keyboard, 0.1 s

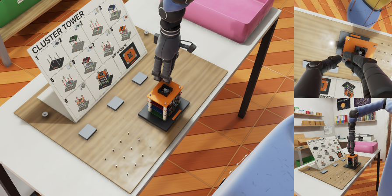R 65 952 860, -2 100 -4, -44 -5 -90, 5, tips 0 -15 176, 15 10 177, -15 16 178. Camera 1088, 0 78 62, 100 0 0

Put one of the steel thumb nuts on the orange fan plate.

> d1 s2 e10 x5
